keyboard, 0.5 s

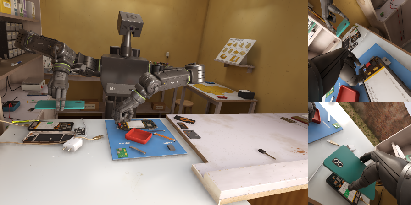R -318 273 699, -7 100 -3, 30 -1 -95, 72, tips 12 -3 105, 20 82 105, 6 82 105, -9 36 47, -19 35 43. L -93 346 744, 0 100 0, 95 0 30, 3, tips 15 -28 90, 15 -51 91, 5 -37 63, -8 -34 55, -18 -33 50. Base. Camera 375, 4 31 95, 99 -12 0

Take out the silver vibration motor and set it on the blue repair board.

R> x15 thumb 1 0 0 L> f17 w1 x1
